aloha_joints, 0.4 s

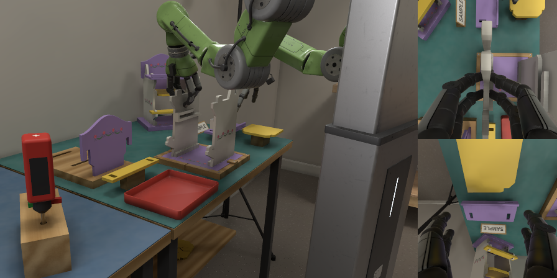R joints 2 -25 38 95 145 109 37, 466 -210 927, 32 -1 -95, -26 96 -10, 126, tips 18 -74 147, 18 74 147, -18 74 147, -18 -74 147. L joints -7 -17 37 96 146 136 157, 437 84 966, 10 -30 -95, -96 -27 -2, 2, tips 18 8 145, 18 -11 145, -18 -10 146, -18 8 145. Torso joints 825. Base. Camera -410 803 1179, 69 -67 -29, -69 -73 5
[-0.116, -0.304, 0.654, 1.672, 2.551, 2.377, 2.746, 0.02, 0.018, 0.008, 0.145, 0.018, -0.011, 0.145, -0.018, -0.010, 0.146, -0.018, 0.008, 0.145, 0.032, -0.436, 0.666, 1.664, 2.528, 1.907, 0.643, 1.00, 0.018, -0.074, 0.147, 0.018, 0.074, 0.147, -0.018, 0.074, 0.147, -0.018, -0.074, 0.147, 0.825, 0.000, 0.000, 0.000]

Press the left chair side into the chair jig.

[-0.105, -0.312, 0.665, 1.680, 2.546, 2.391, 2.728, 0.00, 0.018, 0.001, 0.142, 0.018, 0.001, 0.140, -0.018, 0.002, 0.141, -0.018, -0.004, 0.140, 0.032, -0.439, 0.665, 1.667, 2.529, 1.904, 0.645, 1.00, 0.018, -0.074, 0.147, 0.018, 0.074, 0.147, -0.018, 0.074, 0.147, -0.018, -0.074, 0.147, 0.826, 0.000, 0.000, 0.000]
